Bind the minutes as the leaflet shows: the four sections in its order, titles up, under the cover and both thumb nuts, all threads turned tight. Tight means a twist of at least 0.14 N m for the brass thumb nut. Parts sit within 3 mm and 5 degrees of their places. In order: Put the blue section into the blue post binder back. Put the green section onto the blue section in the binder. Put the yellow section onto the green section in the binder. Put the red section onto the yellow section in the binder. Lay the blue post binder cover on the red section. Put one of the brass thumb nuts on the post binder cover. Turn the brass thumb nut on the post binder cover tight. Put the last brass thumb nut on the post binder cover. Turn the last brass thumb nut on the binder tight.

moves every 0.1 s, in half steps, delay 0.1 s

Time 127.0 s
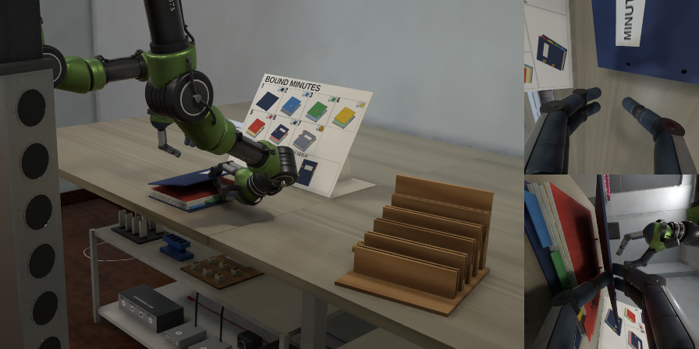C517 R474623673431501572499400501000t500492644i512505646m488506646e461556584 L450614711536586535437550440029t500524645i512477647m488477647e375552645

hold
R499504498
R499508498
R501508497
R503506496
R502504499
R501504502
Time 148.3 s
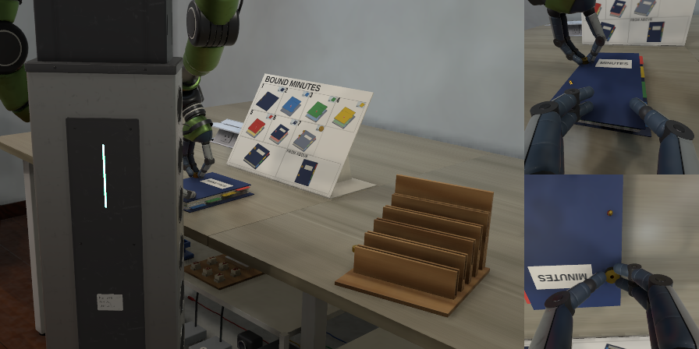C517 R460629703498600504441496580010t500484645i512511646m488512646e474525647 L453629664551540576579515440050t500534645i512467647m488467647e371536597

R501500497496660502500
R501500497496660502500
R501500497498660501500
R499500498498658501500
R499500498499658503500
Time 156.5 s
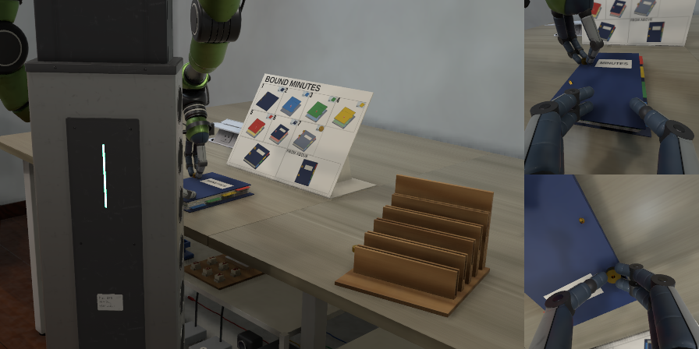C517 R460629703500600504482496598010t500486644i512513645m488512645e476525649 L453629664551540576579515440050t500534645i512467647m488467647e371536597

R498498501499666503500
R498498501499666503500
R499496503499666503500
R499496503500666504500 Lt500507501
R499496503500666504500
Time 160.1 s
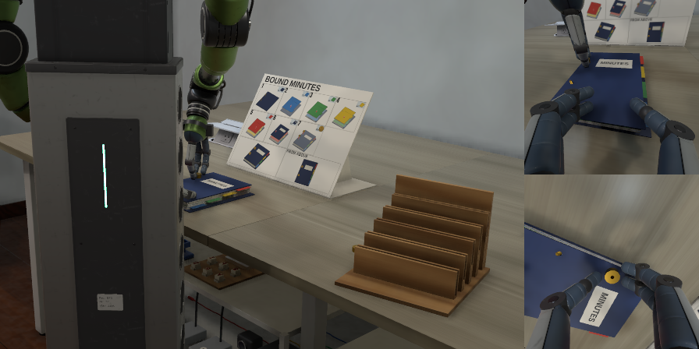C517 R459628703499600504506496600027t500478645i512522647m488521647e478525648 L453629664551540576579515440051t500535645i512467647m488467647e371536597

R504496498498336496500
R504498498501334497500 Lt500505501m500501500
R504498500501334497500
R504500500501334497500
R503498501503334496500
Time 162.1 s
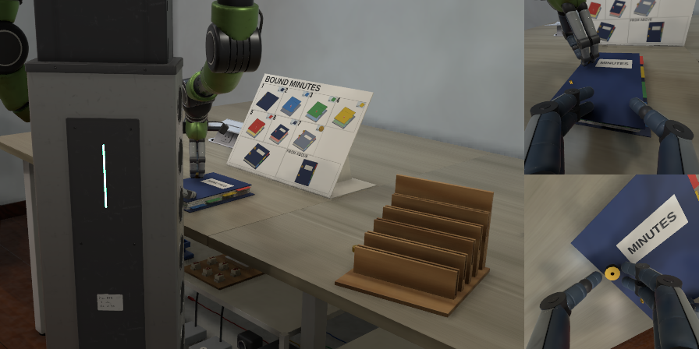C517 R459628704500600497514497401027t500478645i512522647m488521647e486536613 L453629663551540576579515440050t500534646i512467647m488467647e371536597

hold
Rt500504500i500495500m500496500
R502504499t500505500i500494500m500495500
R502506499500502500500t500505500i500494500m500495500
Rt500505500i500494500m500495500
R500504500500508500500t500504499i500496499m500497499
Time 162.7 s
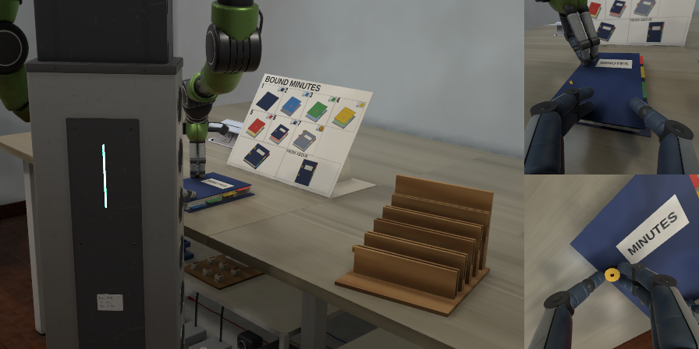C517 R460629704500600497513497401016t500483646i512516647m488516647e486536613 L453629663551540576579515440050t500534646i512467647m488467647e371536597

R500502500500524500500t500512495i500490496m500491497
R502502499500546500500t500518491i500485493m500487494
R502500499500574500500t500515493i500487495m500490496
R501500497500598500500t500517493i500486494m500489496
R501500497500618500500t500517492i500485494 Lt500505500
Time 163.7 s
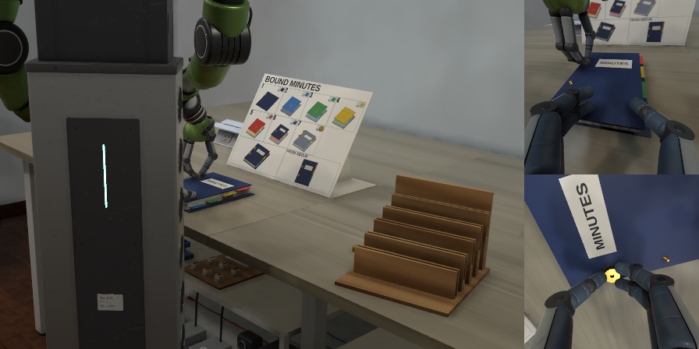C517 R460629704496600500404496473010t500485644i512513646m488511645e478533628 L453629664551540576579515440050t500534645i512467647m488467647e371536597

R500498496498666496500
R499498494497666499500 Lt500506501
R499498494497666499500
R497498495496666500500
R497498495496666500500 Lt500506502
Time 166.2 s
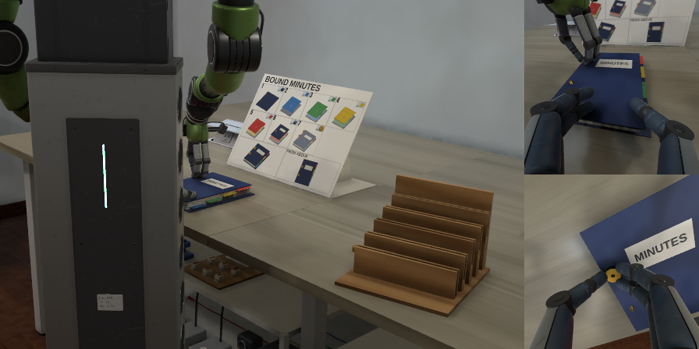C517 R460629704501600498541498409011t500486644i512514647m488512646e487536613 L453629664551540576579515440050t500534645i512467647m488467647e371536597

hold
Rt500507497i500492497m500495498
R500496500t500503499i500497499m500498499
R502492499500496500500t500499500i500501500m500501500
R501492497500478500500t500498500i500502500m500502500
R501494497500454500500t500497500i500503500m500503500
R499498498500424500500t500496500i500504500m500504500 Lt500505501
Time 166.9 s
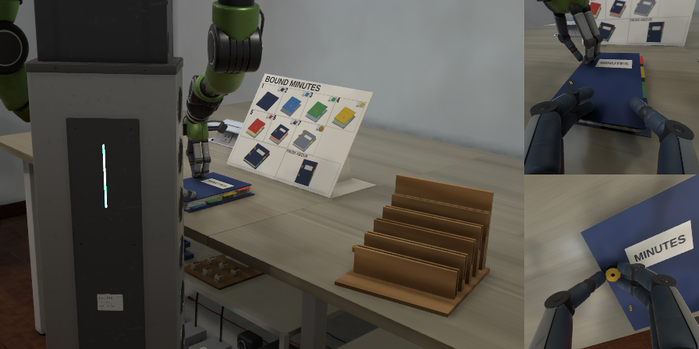C517 R460628704502600498549497413016t500483645i512517647m488515646e487536613 L453629664551540576579515440050t500534645i512467647m488467647e371536597

R499500498500402500500t500495500i500505500m500506500
R498500501501384502500
R498498501501366502500t500498501m500504501
R498498501499350503500t500499501
R498496501499340503500
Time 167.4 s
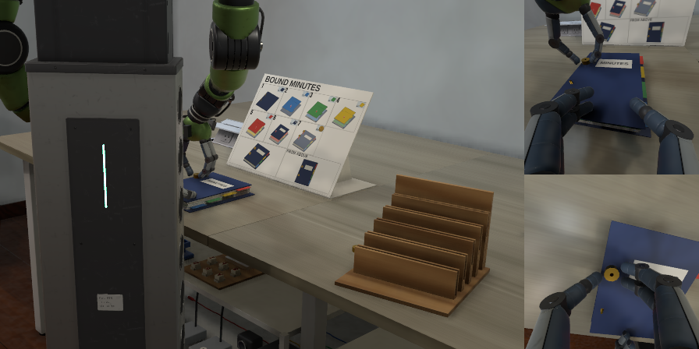C517 R460628703504600499596496472026t500478645i512522647m488521647e486535622 L453629664551540576579515440050t500534646i512467647m488467647e371536597

R497498499499336503500
R499498498499336503500
R501498497498336501500
R503496496498336501500
R503496496497336499500
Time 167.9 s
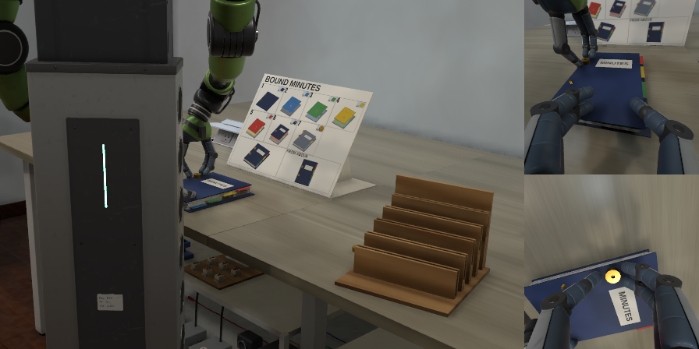C517 R459628703501600504559496580027t500478646i512522647m488521647e483530640 L453629664551540576579515440050t500534646i512467647m488467647e371536597

R503496496496334497500
R503498496496334497500
R504498498498334496500
R504498498498334496500
R504498500500334496500
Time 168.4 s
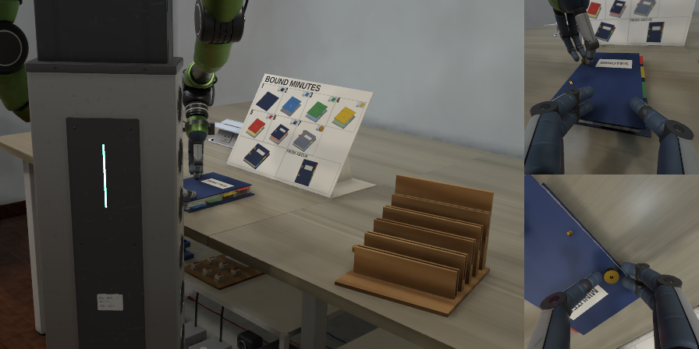C517 R460628703497600503464496593027t500478646i512522647m488521647e476525649 L453629664551540576579515440050t500534646i512467647m488467647e371536597

R504498500501336497500
R504498500501336497500
R503498501501334497500
R503498501503334496500
R503498501504334498500 Lt500504501
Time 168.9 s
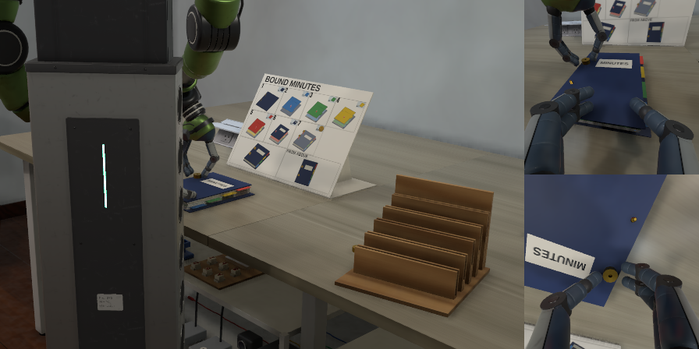C517 R460628703496600499401496510027t500478646i512522647m488521647e475530636 L453629664551540576579515440050t500534646i512467647m488467647e371536597

R503498501504334498500
R503498501504334498500 Lt500504500
R501498502504336500500
R501498502504344500500
R501498502505360502500
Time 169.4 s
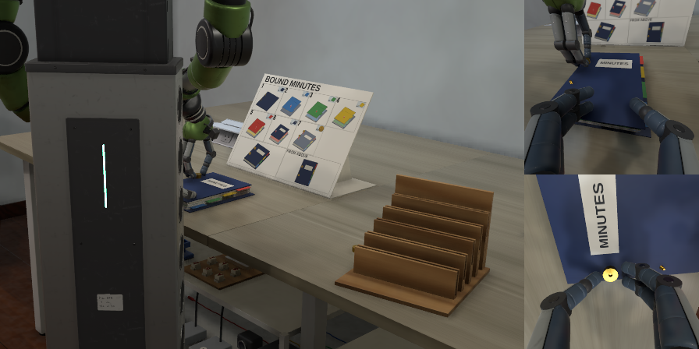C517 R460628703498600495447495416027t500478646i512522647m488521647e482535619 L453629664551540576579515440050t500534645i512467647m488467647e371536597

R499498503505376502500
R499498503505392502500
R500498504505422502500 Lt500504501
R502498504505454502500
hold
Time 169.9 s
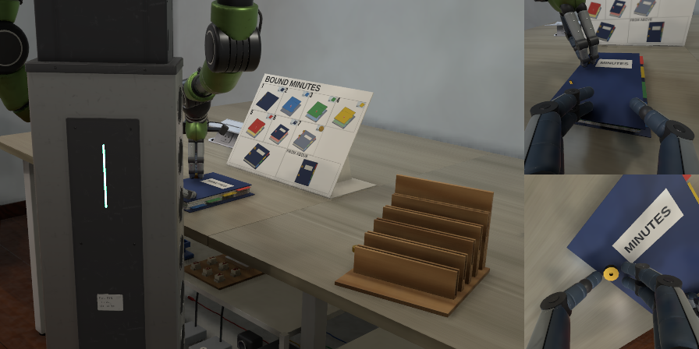C517 R459628704500600496511496401027t500478646i512522647m488521647e486536614 L453629664551540576579515440050t500534645i512467647m488467647e371536597

hold
hold
hold
R500502500500502500500t500504500i500496500m500496500
R500504500t500506500i500494500m500495500
R500504500500504500500t500506500m500495500
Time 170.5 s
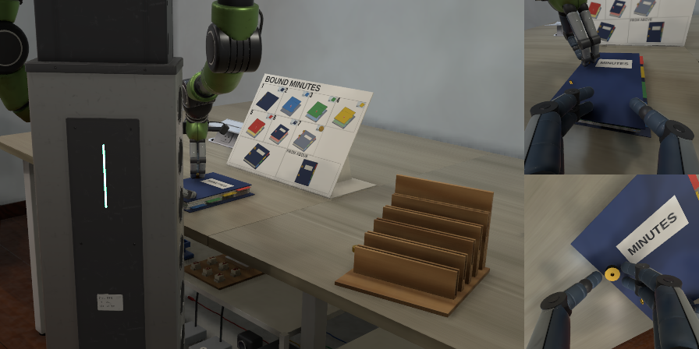C517 R460628704500600497514497401023t500480646i512520647m488520647e486536613 L453629664551540576579515440050t500534645i512467647m488467647e371536597

R500504500500506500500t500505500i500494500m500494500
R502502499500524500500t500504499i500497499m500497499
R501502497500546500500t500510495i500492497m500493497
R503502496500574500500t500516492i500487494m500489495
R504500498500598500500t500515493i500489495m500491496 Lt500504501
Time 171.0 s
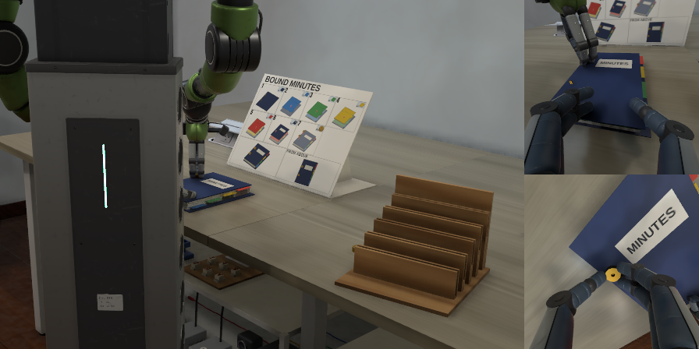C517 R460629704500600497499497400012t500485645i512515646m488513645e485536614 L453629664551540576579515440050t500534645i512467647m488467647e371536597

R504500498500618500500t500516492i500488495
R503498496502636499500t500519491i500488495m500492497
R503498496501652497500i500487495m500491497
R503498496501660497500t500520490i500486494m500490496
R500498496499664498500
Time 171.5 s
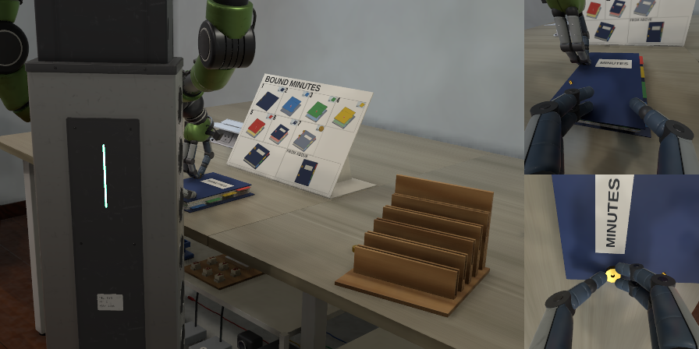C517 R460629704496600499418496443010t500486644i512513645m488511645e480534624 L453629663551540576579515440050t500534645i512467647m488467647e371536597

R500498496498666496500
R498498496496666497500m500489496 Lt500505501
R498498496496666497500
R498496496497666499500
R498496496497666499500
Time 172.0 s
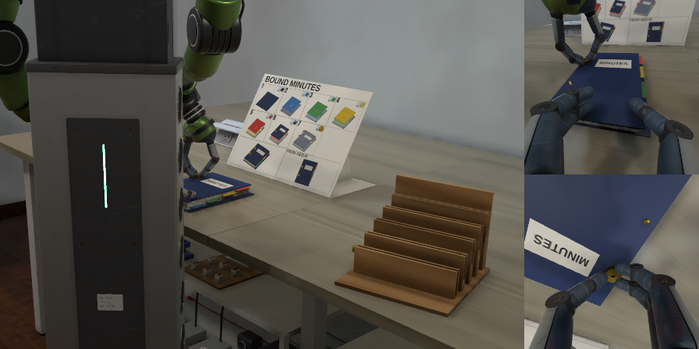C517 R460629703497600502408496538010t500486644i512514645m488511645e474527642 L453629663551540576579515440050t500534645i512467647m488467647e371536597

R496496497496666500500
R496496497496666502500
R496496500496666502500
R496496500498666501500
R496498502499666503500
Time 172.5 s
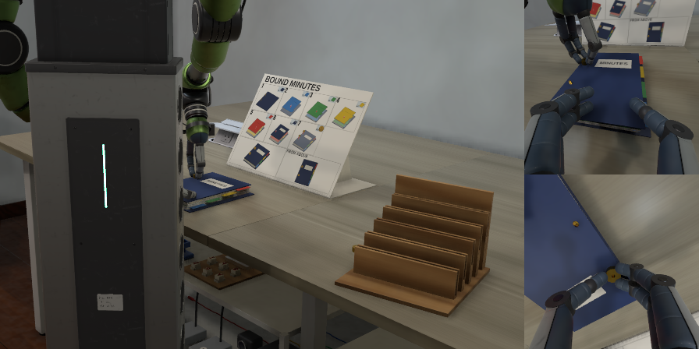C517 R460629703500600504493496600010t500486644i512514645m488511645e478525649 L453629664551540576579515440050t500534646i512467647m488467647e371536597

R497498504499666503500
R497498504500666504500 Lt500506501
R498496505500666504500
R498496505502666504500
R500496504502668504500 Lt500505501
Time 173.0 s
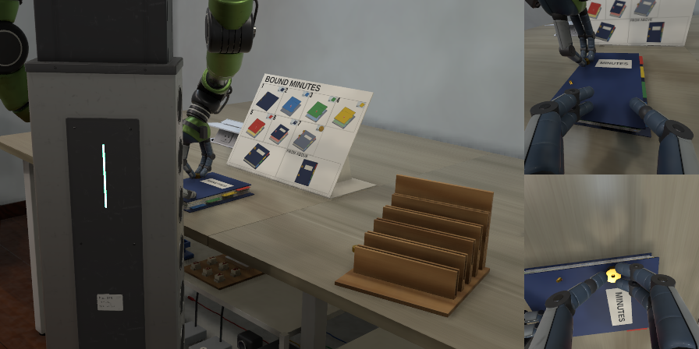C517 R459629703504600501591496541010t500486644i512513645m488512645e485532635 L453629664551540576579515440050t500534646i512467647m488467647e371536597

R500498504502666504500
R502498504502664504500
R502498504504656503500
R502496504504640503500
R501496502504622503500
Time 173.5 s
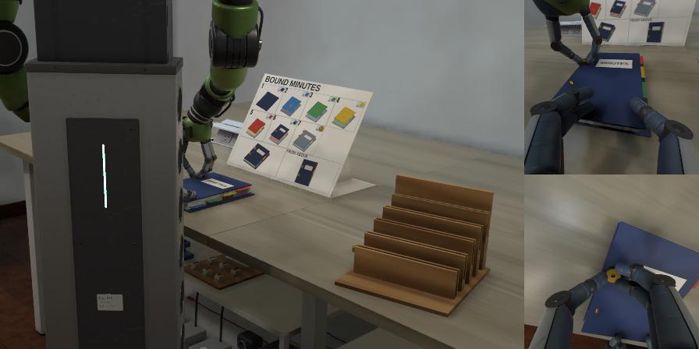C517 R459629704504600497585495447010t500486644i512514645m488512645e486536618 L453629664551540576579515440051t500535646i512467647m488467647e371536597

R501498502505606502500
R500498500505576502500
hold
R500498500503520501500t500519492i500485494m500488495 Lt500504500
hold
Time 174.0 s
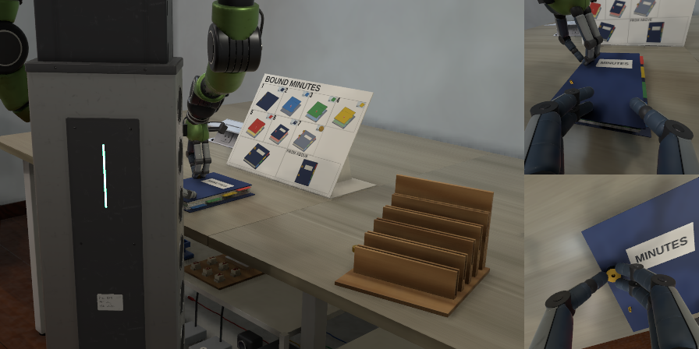C517 R460629704501600498541498409009t500488643i512514646m488512646e487536614 L453629663551540576579515440050t500534646i512467647m488467647e371536597

hold
Rt500511496i500486495
Rt500510495i500487495m500489495
Rt500509496i500488496m500490496
R501502497500498500500t500504498i500492497m500494497
R501498497500494500500t500494502i500501500m500502500
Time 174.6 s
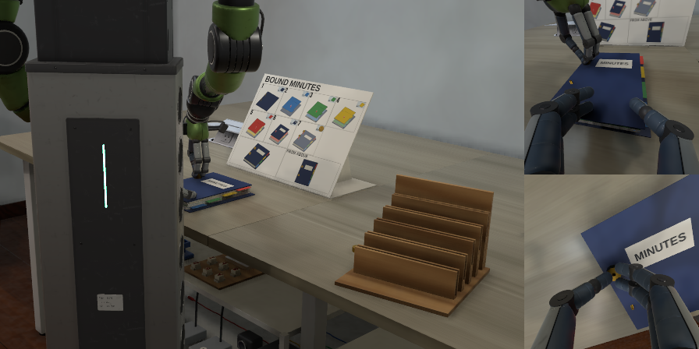C517 R460628704501600498540498409003t500492642i512513646m488511645e487536613 L453629664551540576579515440050t500534645i512467647m488467647e371536597

R501498497500476500500t500486503i500507500m500509501
R499498498497454499500t500485504i500509501m500511502
R499500498499424498500t500485504i500508501
R498498501500402500500t500493502i500504501
R498498501501384502500t500499500i500501500m500501500
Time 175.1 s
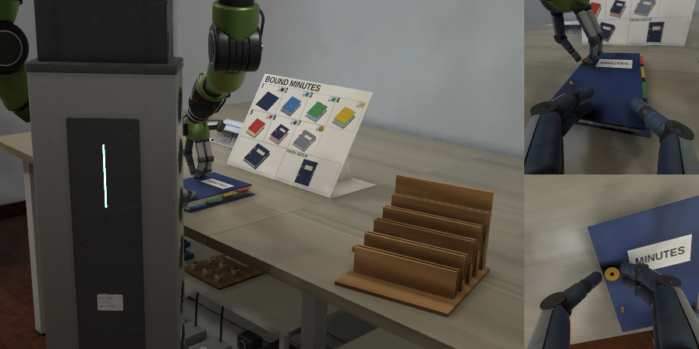C517 R460628703503600497573496432029t500475646i512522647m488522647e487536615 L453629664551540576579515440050t500534645i512467647m488467647e371536597

R496498502502366504500
R498498501502350504500t500502499
R498498501500340504500
R497496499499336503500 Lt500504501
R499496498498336501500
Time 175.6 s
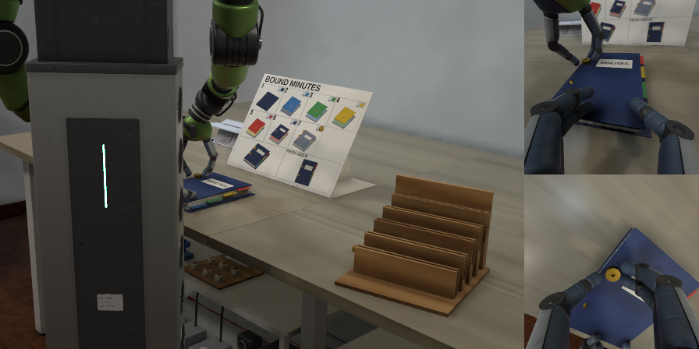C517 R459628703503600502596497527027t500477645i512521647m488521647e486534629 L453629664551540576579515440050t500534645i512467647m488467647e371536597

R501496497498336501500
R503498496497336499500
R503498496497336499500
R503498496497336499500
R504496498496334497500
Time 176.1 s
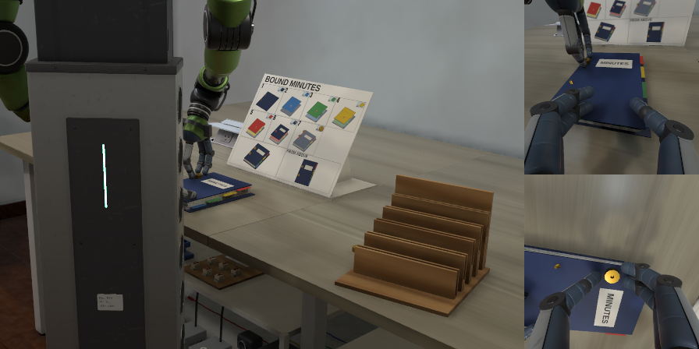C517 R460628703500600504530496595027t500477645i512521647m488521647e480527646 L453629664551540576579515440050t500534645i512467647m488467647e371536597

R504496498498334496500
R504498498500334496500
R504498498501334497500
R504498500501334497500
R504498500501334497500
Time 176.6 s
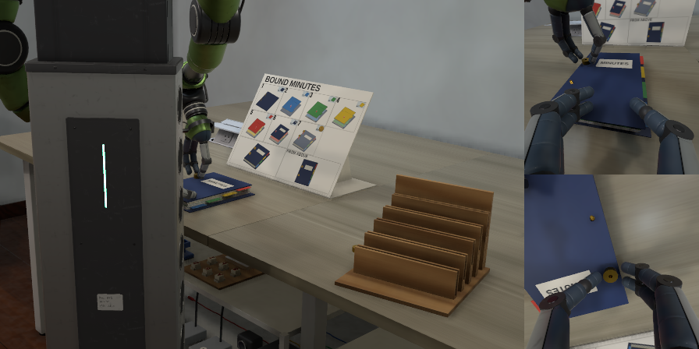C517 R460628703496600502428496569027t500477645i512521647m488521647e474526645 L453629664551540576579515440050t500534646i512467647m488467647e371536597

R503498501503336496500
R503498501503336496500
R503498501503334496500
R501498502504334498500
R501498502504334498500 Lt500503501
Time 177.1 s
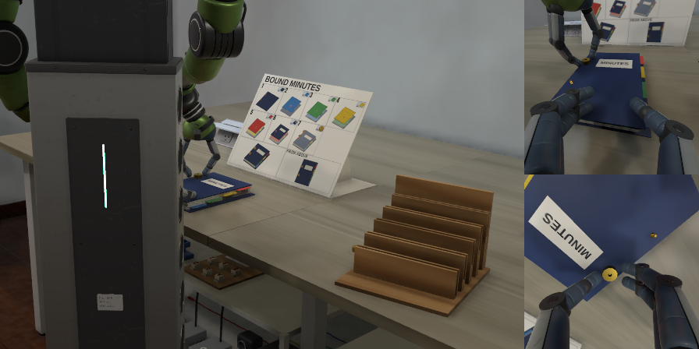C517 R460628703496600497406495466027t500477645i512521647m488521647e478533629 L453629664551540576579515440050t500534646i512467647m488467647e371536597

R501498502504336500500
R501498502504342500500
R501498502507360501500
R499498503505376502500
R500498504505392502500
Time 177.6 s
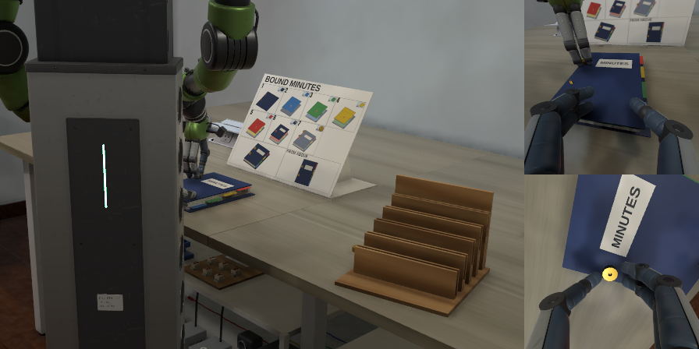C517 R460628703500600495480495402027t500477645i512521647m488521647e485536615 L453629663551540576579515440050t500534646i512467647m488467647e371536597

R500498504505422502500
Lt500504500
hold
hold
hold
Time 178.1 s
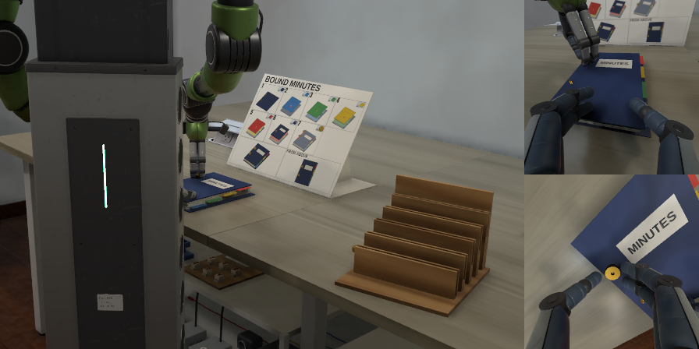C517 R460628704500600497513497401027t500477645i512521647m488521647e486536613 L453629664551540576579515440050t500534645i512467647m488467647e371536597

hold
R500504500t500503500i500497500m500497500
R500508500t500504500i500495500m500495500
R500508500500502500500t500504500i500495500m500495500
R502504499500506500500t500504500i500495500m500495500
R502502499500524500500t500504500i500499500m500495500
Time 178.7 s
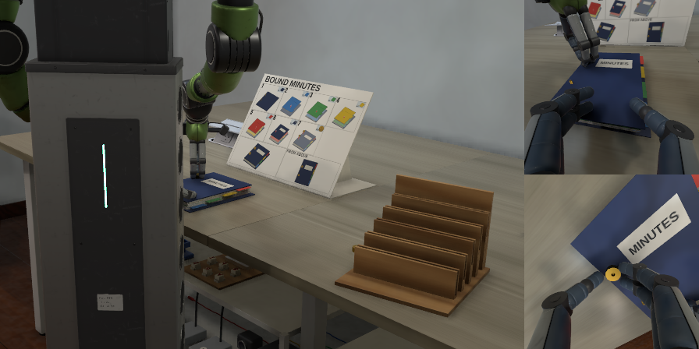C517 R460629704500600497512497401018t500482645i512517647m488516647e486536614 L453629664551540576579515440050t500534645i512467647m488467647e371536597

R502500499500546500500t500502500i500501500m500495500
R501500497500574500500t500499500m500495500
R504500498500598500500m500494500
R505500497499618498500t500501500m500494500 Lt500503501
R508500498499638498500i500499500m500494500
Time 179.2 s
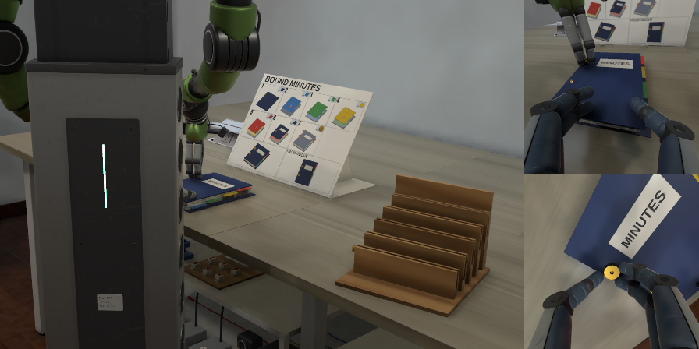C517 R459629704498600497473496404018t500479646i512518647m488510647e484536617 L453629664551540576579515440051t500535645i512467647m488467647e371536597

R507502496501652497500t500506498i500497499m500497499
R506502495501660497500t500520492i500486495m500489494 Lt500501501
R507502492498664496500t500532484i500478491m500481489
R507500492496666497500t500532482i500477489m500479487 Lt500499501
R504498495496666497500t500519489i500485493m500483491
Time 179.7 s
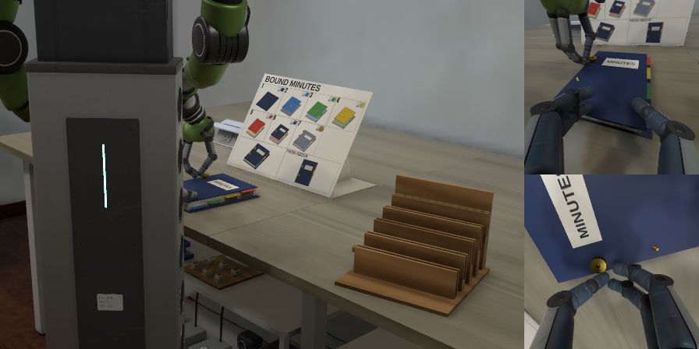C517 R460630703496600500401496484000t500498638i512503641m488498642e477532631 L453629663551540576578514440053t500537646i512467647m488467647e371536597

R501496497496666497500t500509496i500492498m500489495 Lt500498500
R501496497496666497500t500490507i500506506m500507505
R501496497496666500500i500505505 Lt500498500
R502498495496666500500t500493505i500502503m500506503 Lt500497500
R501500493496666502500t500495504i500499501
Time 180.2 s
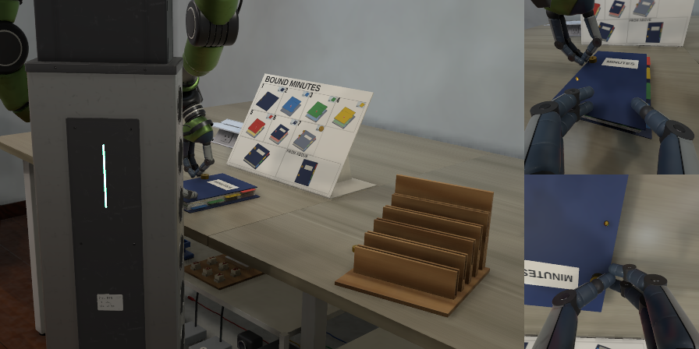C517 R460629704498600504442496581000t500495642i512507646m488503646e474525648 L453629663551540576578514440052t500536646i512467647m488467647e371536597

R502500495496664502500t500497503 Lt500496499
R499498498497664504500t500500501i500498500
R499500498497666504500t500500501i500500499 Lt500496499
R501500497497666504500t500507496i500493497m500488495 Lt500496500
R502502495497666504500t500518489i500484492m500477489
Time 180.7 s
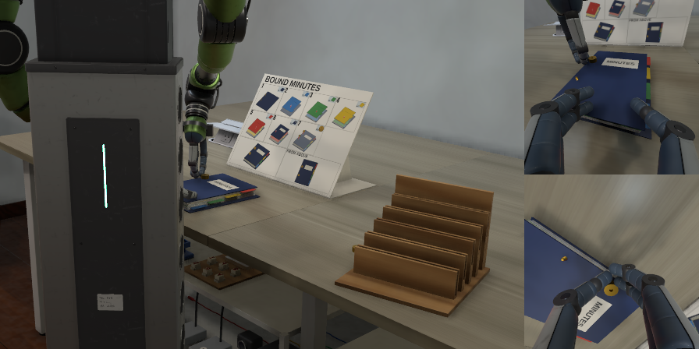C517 R459629705502600504547496588000t500493644i512504646m488512649e481527646 L453629663551540576578514440051t500535645i512467647m488467647e371536597

R502502490497666504500t500528480i500476486m500466481 Lt500496500
R501502488497668504500t500523484i500478487m500469482
R500498496499668503500t500518488m500479487
R498496501501666502500i500482489 Lm500501500
R499498503503664501500t500516489i500483490m500482489
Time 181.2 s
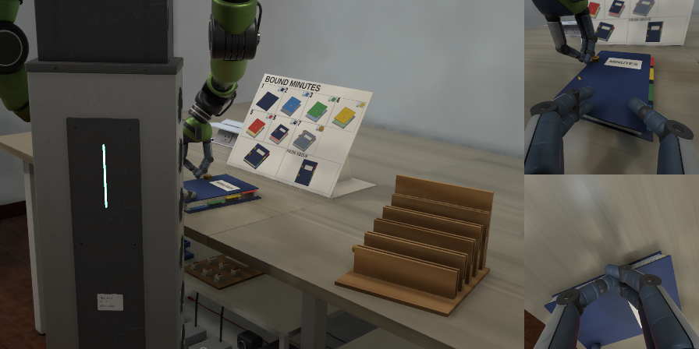C517 R460629703504600499600496508000t500501639i512499644m488499644e486534628 L454629663551540576578515440049t500533645i512467647m488466647e371536597

R499498503504656503500t500511493i500488493m500487493 Lt500499501
R499498503505638502500t500506497i500492496m500491496
R497496504505622502500t500500499i500497499m500496499 Lt500499501
R498496505505606502500t500495502i500502501m500501500 Lt500499500
R497496506505576502500t500491503i500505502m500504501 Lt500501500
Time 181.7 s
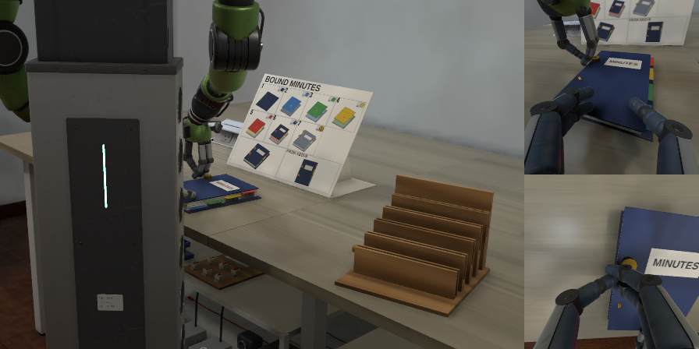C517 R460629703502600496557495418000t500499640i512500645m488501645e487536615 L453629663551540576578515440049t500533646i512467647m488467647e371536597

hold
Rm500503501
hold
hold
Rt500509496i500493496m500492496
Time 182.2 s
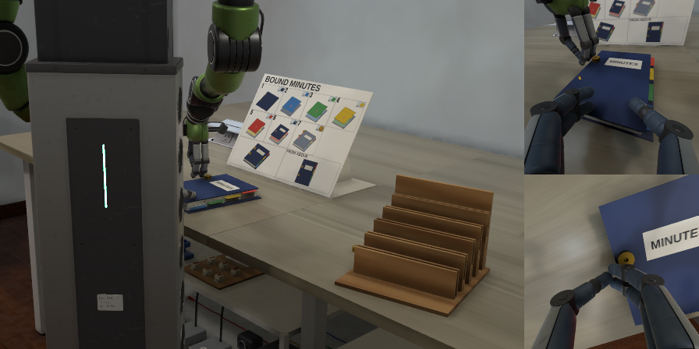C517 R459629704501600498541497409000t500491643i512504646m488504646e487536614 L453629663551540576578515440049t500533645i512467647m488467647e371536597

Rt500516492i500487493m500487493 Lm500499500
R502498499t500509495i500494496m500494496
R502496499t500493501i500510501m500510501 Lt500501500
Rt500481504i500520503m500520503
Rt500480504i500520503m500520503
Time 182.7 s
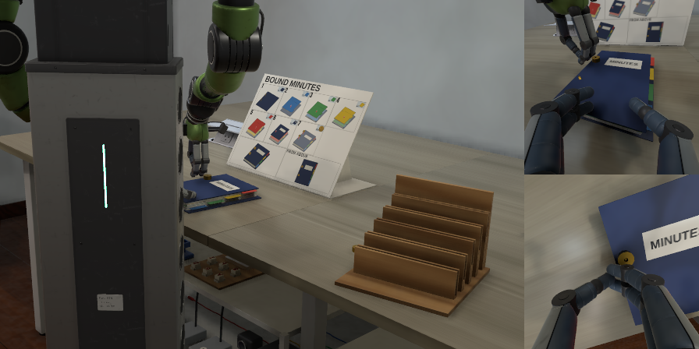C517 R460629704501600498541498409002t500489642i512508645m488509646e487536614 L453629663551540576578515440049t500534645i512467647m488467646e371536597

Rt500487503i500517503 Lt500501501
Ri500517503m500506500 Lt500501501
Ri500517503
Ri500517502
Ri500515502
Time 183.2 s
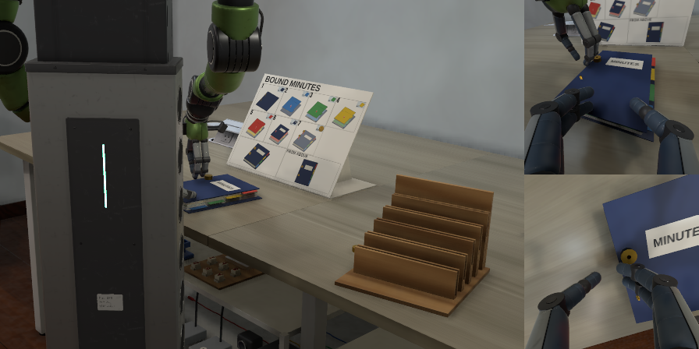C517 R459628704501600498541498409027t500476645i512518645m488522647e487536614 L453629663551540576579515440051t500535646i512467647m488467646e371536597

Rt500501500m500499499
Ri500512502
Ri500511503
hold
hold
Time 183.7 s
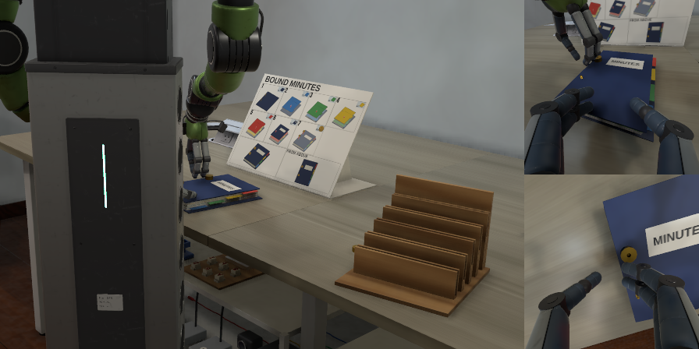C517 R459628704501600498541498409028t500477645i512523646m488521646e487536614 L453629663551540576579515440051t500535646i512467647m488467646e371536597

R504502495
R504500495500498500500
R504500495500482500500i500508502 Lt500499500
R504500498500460500500i500506502
R504500498500432500500i500504502
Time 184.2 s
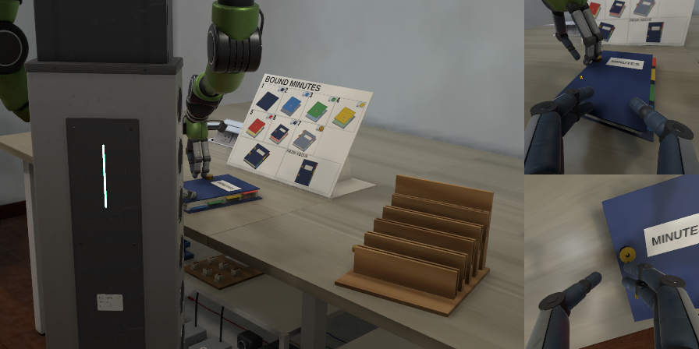C517 R459628704501600497547497412030t500477645i512526647m488521646e487536613 L453629663551540576579515440050t500534646i512467647m488467646e371536597

R503500501500406500500i500503501
R503502501501386502500i500501501
R501502506504370503500i500499500
R502500508504360503500i500496500
R501500511503354505500i500494500 Lt500503500
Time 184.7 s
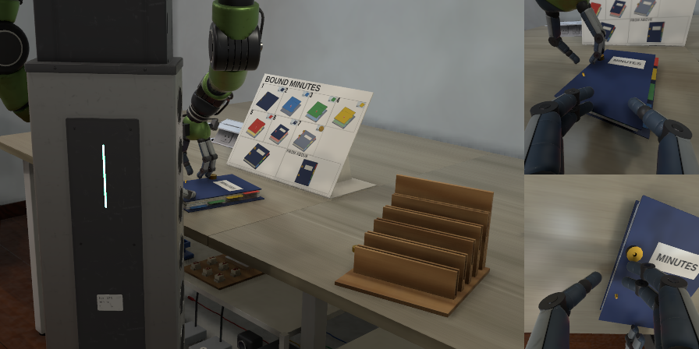C517 R459628702504600497590495456031t500477645i512529648m488521646e487536620 L453629664550540577579515440047t500531645i512467647m488467646e371536598

R501498511500352504500i500496500 Lt500504500
R498498501497354504500i500497499 Lt500505501m500501500
R497496499499370503500i500497499 Lt500506501
R498496496499410503500
Lt500506501
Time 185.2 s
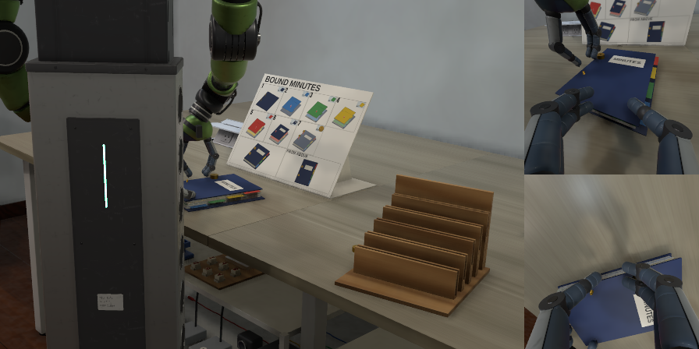C517 R460628704502600502586497552027t500477645i512522647m488521646e484531636 L453629664550540577579515440047t500532645i512467647m488467646e371536597

Lt500507501
hold
Lt500508501
hold
R499500498t500504501i500494500m500496501 Lt500509501
R499506498 Lm500499501
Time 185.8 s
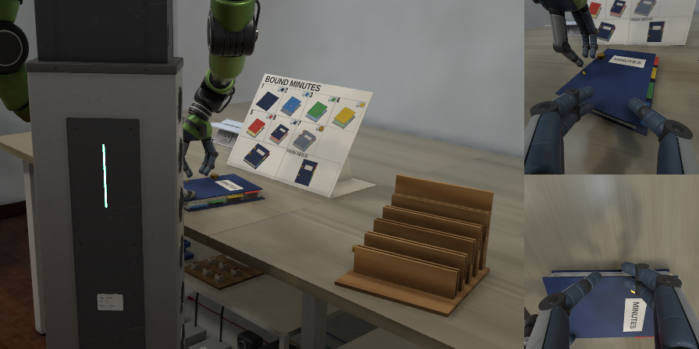C517 R459628703502600502581497559026t500478645i512520647m488521646e484531638 L453629664550540577579515440048t500532645i512467647m488468646e371536597

R499508498500502500500t500504500i500494499m500496500 Lt500509501
Rt500506500i500494500m500494500
R501504497500512500500t500506500i500494500m500494500 Lt500510501m500499500
R501502497500530500500t500505500i500495500m500495500
R501500497500558500500t500506500i500494500m500494500
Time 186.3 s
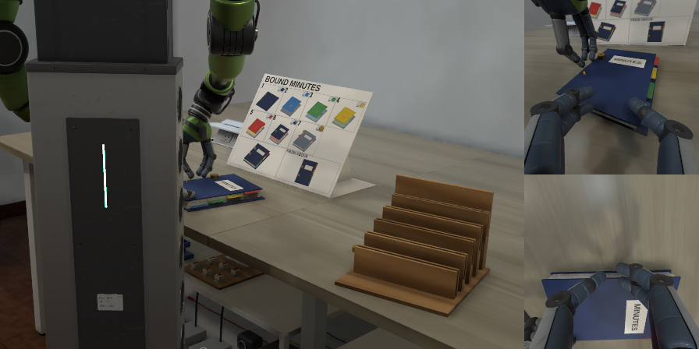C517 R459629703502600502584497554009t500486646i512511647m488513647e484531637 L453629664550540577579515440048t500533645i512467647m488467647e371536597

R502500499500592500500t500506500i500494500m500494500 Lt500510502
R502500499500618500500t500506500i500494500m500494500 Lt500511502m500499500
R502502499501634502500t500505500m500494500 Lt500511501
R500500500501642502500t500506497i500495498m500495498
R500500500501646502500t500517491i500486493m500487494 Lm500501500
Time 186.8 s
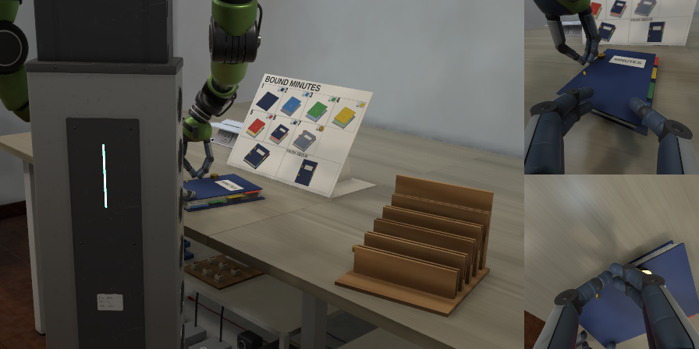C517 R460629704504600499598496483000t500494645i512505647m488505646e486535625 L453629664550540577579515440050t500533646i512467647m488466647e371536597

R500500500501642502500t500524485i500480489m500481490
R500498500503628501500t500523486
R500498500504614500500t500515491i500487493m500488494 Lt500511501
R498498501505592502500t500508496i500492496m500493497
R496498502505560502500t500502499i500497499m500498499
